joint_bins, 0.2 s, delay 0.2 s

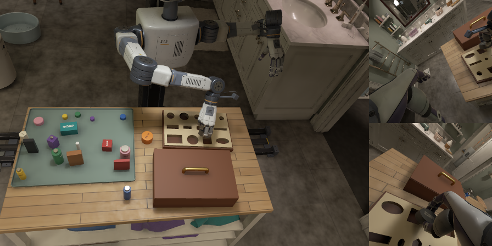R joints 105 3 -105 87 -108 90 -68, 568 49 103, -1 0 -100, 89 -45 0, 26, tips 15 26 124, 23 67 126, 7 68 125, -11 43 56, -22 42 51. L joints 95 88 -51 121 93 -97 33, 400 391 299, 0 0 -100, -100 0 0, 96, tips 15 12 123, 21 -106 124, 4 -106 125, -13 -107 122, -28 -104 102. Torso joints 621. Base. Camera 1244 -475 1153, -55 32 -77, 33 93 15

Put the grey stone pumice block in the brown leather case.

111 115 143 106 108 131 107 30 128 128 128 128 128 128 128 128 128 128 128 128 128 128 128 128 128 128 128 128 127 128 255 128 128 128 128 128 128 128 128 128 128 128 128 128 128 128 127 128 128 128
